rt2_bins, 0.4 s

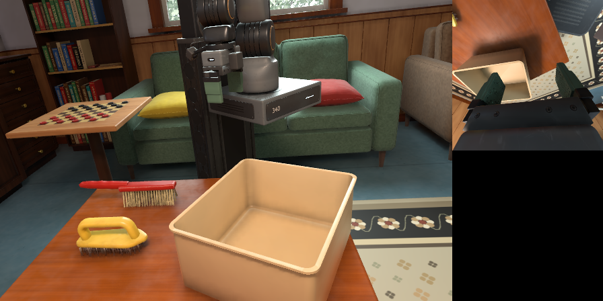R 236 -289 300, 1 1 -100, -35 94 0, 94. Camera 847 -780 477, -73 56 -39, 64 76 -10

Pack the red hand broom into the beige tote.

0 78 73 103 128 126 157 0
